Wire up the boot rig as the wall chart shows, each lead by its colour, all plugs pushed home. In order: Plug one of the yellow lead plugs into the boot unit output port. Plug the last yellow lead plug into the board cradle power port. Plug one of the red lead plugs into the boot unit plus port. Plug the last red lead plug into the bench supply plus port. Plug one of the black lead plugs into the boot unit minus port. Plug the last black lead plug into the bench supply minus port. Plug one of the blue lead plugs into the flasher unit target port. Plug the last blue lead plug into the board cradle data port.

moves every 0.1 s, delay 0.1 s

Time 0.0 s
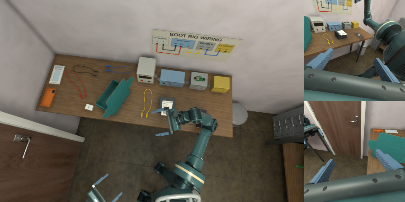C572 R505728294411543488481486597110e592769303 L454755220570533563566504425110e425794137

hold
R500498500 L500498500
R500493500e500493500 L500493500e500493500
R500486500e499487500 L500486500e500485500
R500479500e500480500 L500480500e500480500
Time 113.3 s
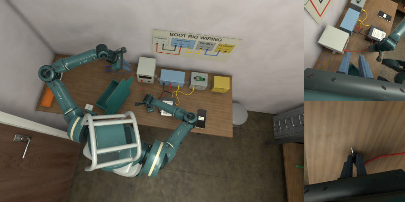C572 R495828343499600499467500594011e559756306 L467743387555584503505500400023e368705356

R499487500501504501500
R499476501502508502500
R499475505503516503500
R497480509503522505500
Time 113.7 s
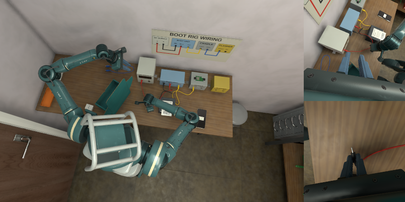C572 R495821343497600502476497597011e561754305 L467743387555584503505500400023e368705356

R497487514504525505500
R497493517505525505500
R497497518505526505500
R498498518505526505500
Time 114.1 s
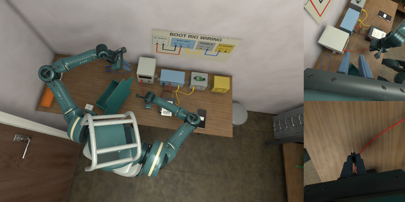C572 R493816349491599510514491599011e562754304 L467743387555584503505500400023e368705356

R497499518505526505500
R497500519505525505500
R498500520505525505500
R499500522505526505500
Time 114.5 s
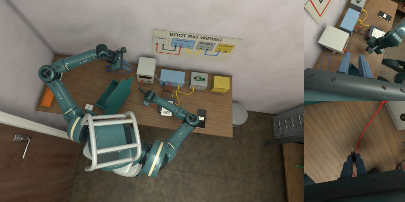C572 R492816357489597520551488585011e561757304 L467743387555584503505500400023e368705356

R498500522505526505500
R498501521505525505500
R499502520506525505500
R499502519506526505500
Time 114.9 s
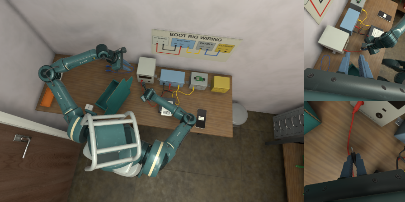C572 R491816367491595531580488559011e558760305 L467743387555584503505500400023e368705356

R500502518505526505500
R500503519505526505500
R501505522505526505500
R501507524505525505500
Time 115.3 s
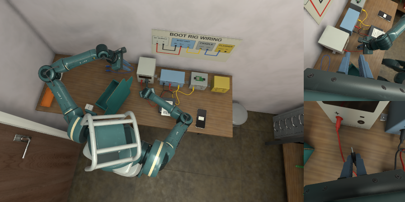C572 R491817375497592540597493522011e553765307 L467743387555584503505500400023e368705356

R502508522505525504500
R503508519504523504500
R502506511503514503500
hold
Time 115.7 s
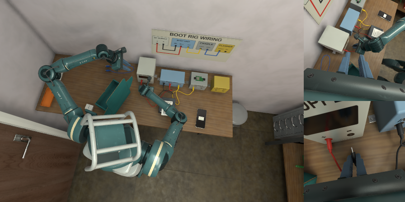C572 R492820385506590544599500488011e545769310 L467743387555584503505500400023e368705356

hold
hold
R501499503492500501500
R502498506485500502500
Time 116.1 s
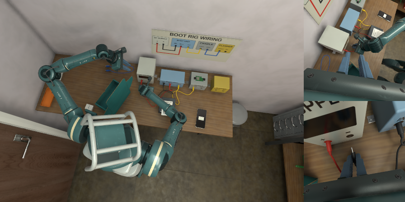C572 R492821385506590544599500486011e545769309 L467743387555584503505500400023e368705356

R501497507483500503500
R501498506484500502500
R501498508490500501500
R501499509
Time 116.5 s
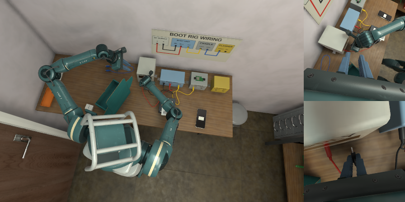C572 R493820388504598521599499486011e537765316 L467743387555584503505500400023e368705356

R501499508
R501499506
R501500506
R501500506
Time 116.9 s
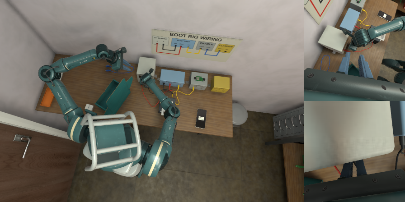C572 R493819392504598520599499486011e534763318 L467743387555584503505500400023e368705356

hold
R500499502
hold
hold
R501499505
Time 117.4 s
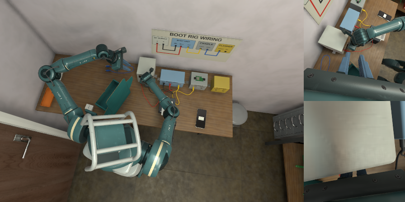C572 R493820393504598520599499486011e532762318 L467743387555584503505500400023e368705356

R501499508
R502499509
R502500508
R502500509
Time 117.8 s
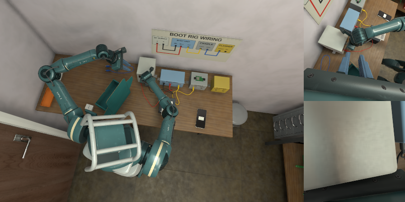C572 R494820394504598519599499486011e531762319 L467743386555584503505500400023e368705356

R502500510
R502500509501500499500
hold
R501500504
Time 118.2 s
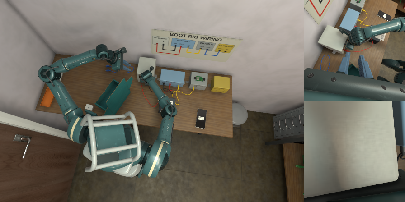C572 R494820395504598518599498487011e529761320 L467743386555584503505500400023e368705356

R500500500
R500500498
R500499496
R499499495
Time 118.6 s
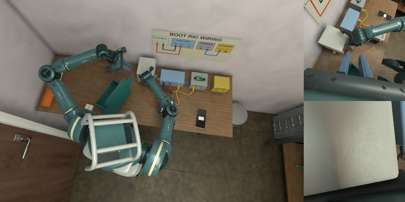C572 R494820395504598520599499486011e530761319 L467743387555584503505500400023e368705356

hold
hold
hold
R500499499500500500500
hold
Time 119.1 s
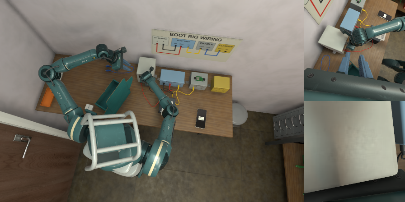C572 R494820395504598521599499486011e531762319 L467743387555584503505500400023e368705356

hold
hold
R500500500
hold
hold
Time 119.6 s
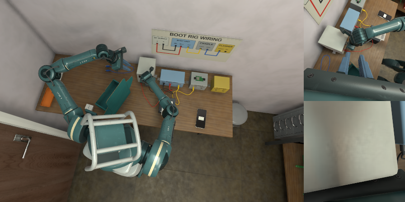C572 R494820395504598521599499486011e531762319 L467743387555584503505500400023e368705356

hold
R500500500500500500514 L498502501
L489510506500500501500
L479520512500500502500
L471529517500499503500
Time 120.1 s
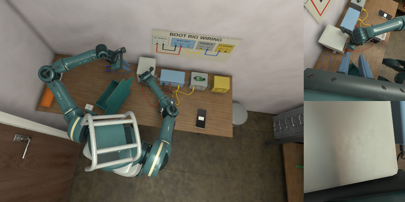C572 R494820395504598521599499486021e531762319 L465745388554584503505500400023e366706356

R500498499 L466534520500499503500
R502487493501499500500 L464535521500500503500
R505474487504497500500 L463535521500500503500
R514468484507496500500 L464535520500499504500e488513494
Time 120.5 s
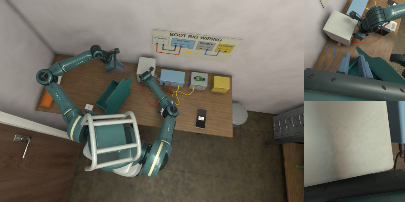C572 R494818394504598521599499487025e533761319 L451758396551586503506500400023e359714354

R525468482508495500500 L464536520500499504500e490512495
R535473483508495500500 L464535521500500503500e492512496
R542477484508495500500 L463536521499500503500
R544482485508495500500 L464535521500499503500
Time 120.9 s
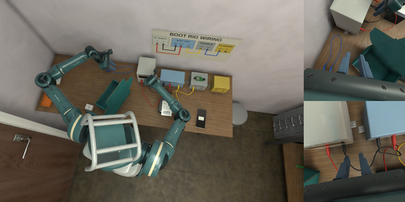C572 R504804386502594533600500494025e551759311 L435774405547588503506500400023e355720352

R545483485508495500500 L464535521500499504500
R545485485507495500500 L463535520500499504500
R543485486507495500500 L464535520500500503500
R539487487506496500500 L464536521500500503500
